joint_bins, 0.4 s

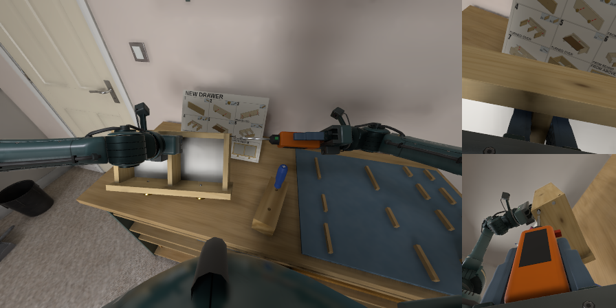R joints 80 73 -96 95 2 60 -58, 460 -221 282, 14 99 -4, 65 -12 -75, 42. L joints 98 49 -106 125 31 -62 86, 532 138 240, 82 -16 -56, -18 -98 1, 14. Torso joints 467. Base. Head -5 42. Camera 114 -7 551, 74 -7 -67, -9 -100 0

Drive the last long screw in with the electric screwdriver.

129 122 129 128 127 123 130 75 128 128 128 128 128 128 128 1 128 128 128 128 128 128
